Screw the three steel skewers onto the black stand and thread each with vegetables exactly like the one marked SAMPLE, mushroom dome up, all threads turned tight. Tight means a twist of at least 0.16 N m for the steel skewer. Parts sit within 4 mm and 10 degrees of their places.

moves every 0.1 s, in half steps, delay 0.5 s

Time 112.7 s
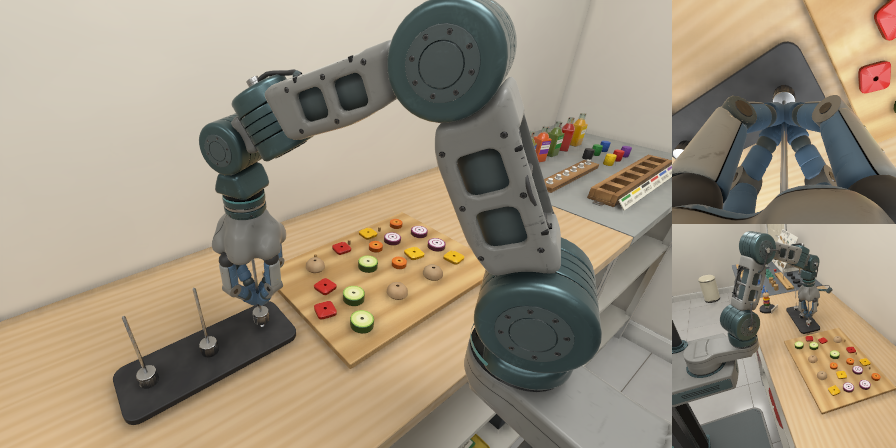C531 R465609372499600501576501436000t500492657i508500657m500509658r491500657e524514342

R500434500
R500456500
R500478500
hold
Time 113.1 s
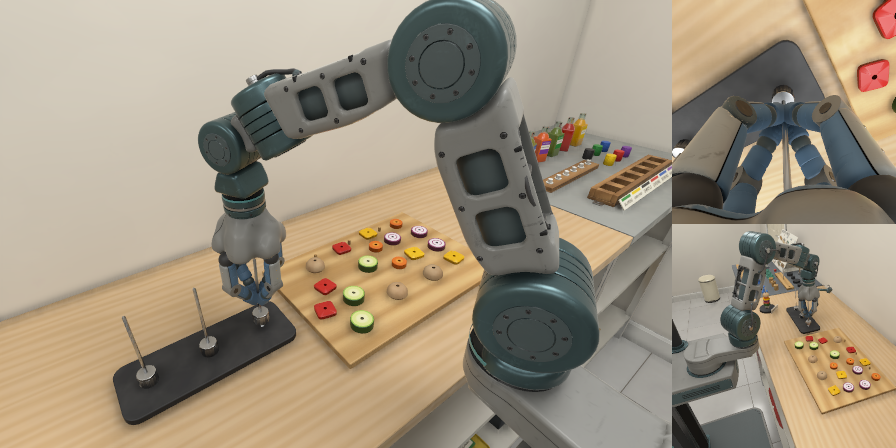C531 R465607372500600500577500436000t500492657i508500657m500509658r491500657e525514341

hold
hold
R499512502
R501526503
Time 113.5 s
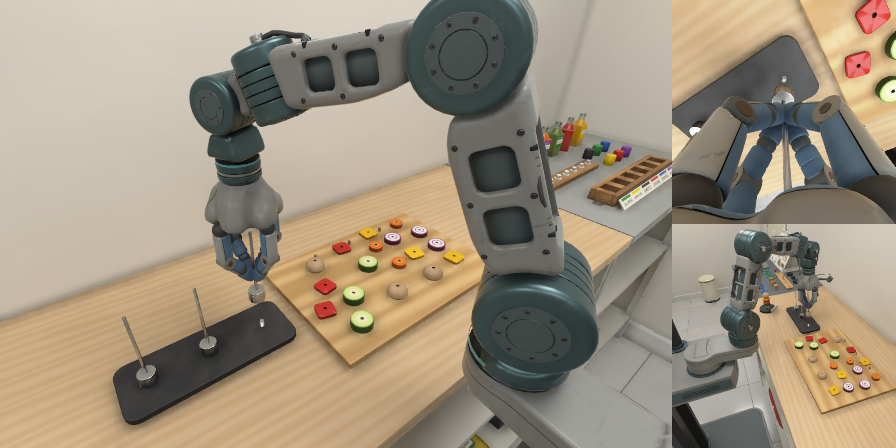C531 R465594372500600500577501436000t500492657i508500657m500509658r491500657e528512339

R501544503
R501556503
R501552503
R502538501
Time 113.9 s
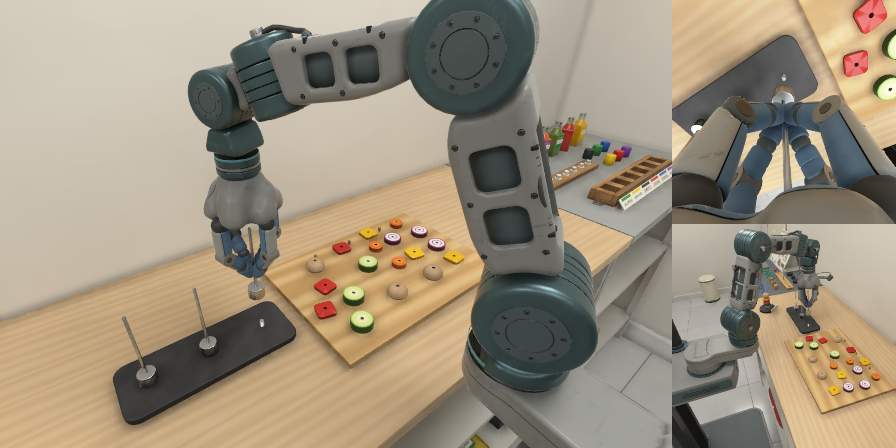C531 R465593372500600500577500436000t500492657i508500657m500509658r491500657e528512339

R503526499
R500518500
R499514497
R498516495
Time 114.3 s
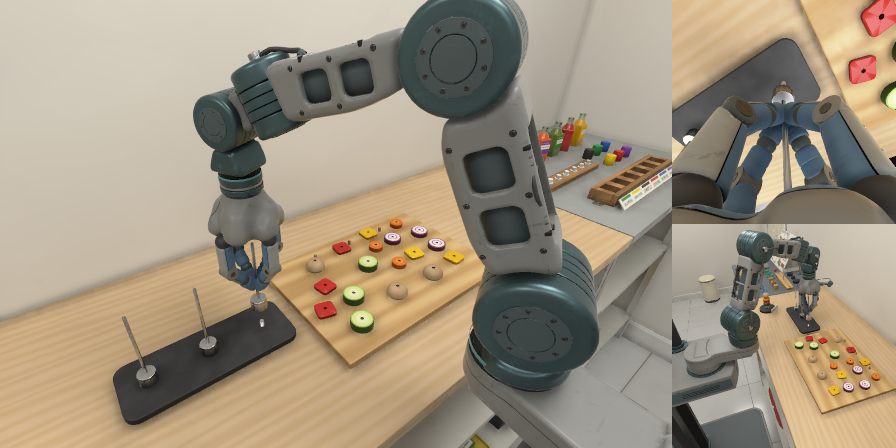C531 R466602372500600500577500436000t500492657i508500657m500509658r491500657e526513341

hold
hold
hold
R501500498
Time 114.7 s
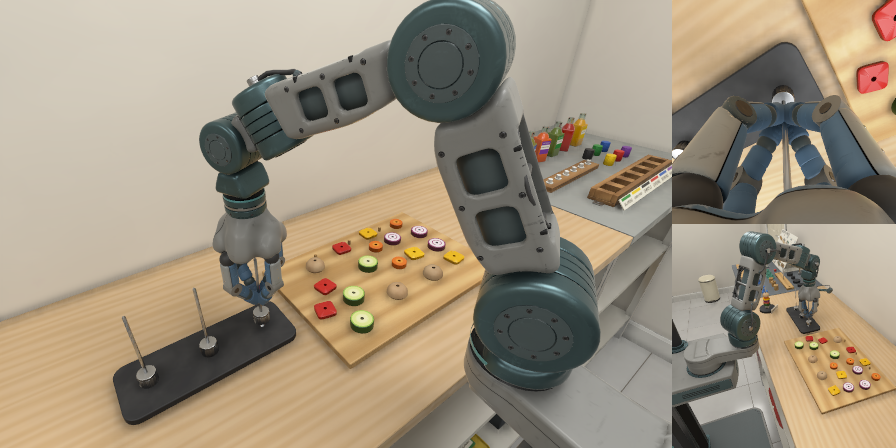C531 R466608372500600500577500436000t500492657i508500657m500509658r491500657e524514342

R501482498
R499450497
R501424498
R500432500
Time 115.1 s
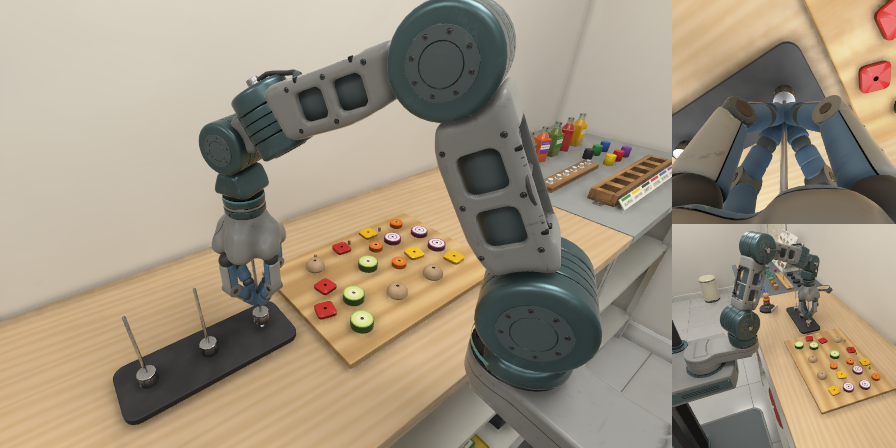C531 R465609372499600501576501435000t500492657i508500657m500509658r491500657e524514342

R499456502
R499478502
hold
hold
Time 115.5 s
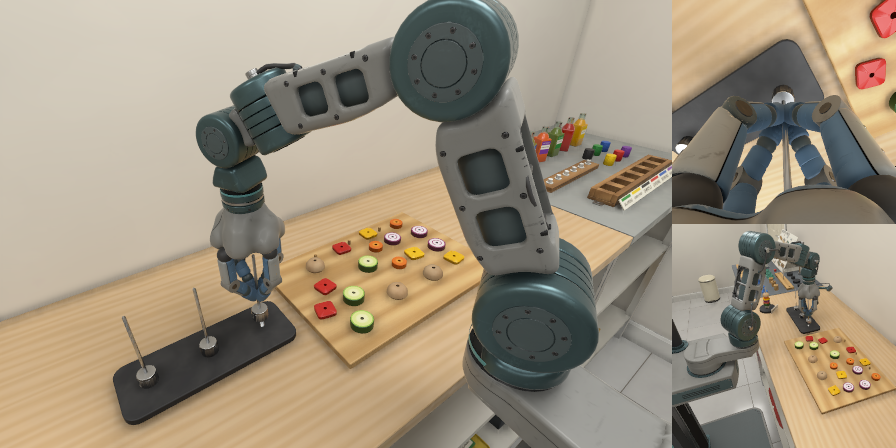C531 R465604372500600500577500436000t500492657i508500657m500509658r491500657e526513341

hold
R502512501
R501528503
R500548504
